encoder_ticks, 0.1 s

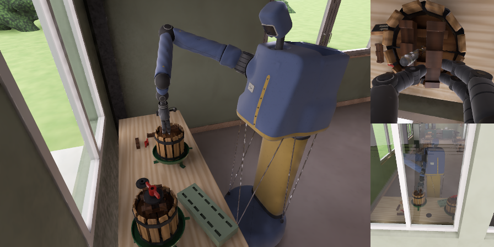R joints 115 40 -127 121 -71 5 81, 642 -273 312, -2 -14 -99, 9 99 -14, 24, tips 0 -22 176, 15 24 178, -15 24 177. Torso joints 782. Base. Camera 890 893 1095, -27 -80 -54, -94 34 -4
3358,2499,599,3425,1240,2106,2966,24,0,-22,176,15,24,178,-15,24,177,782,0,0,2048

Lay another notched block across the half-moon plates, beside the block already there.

3357,2502,599,3427,1242,2102,2966,9,0,5,164,15,2,169,-15,3,170,782,0,0,2048
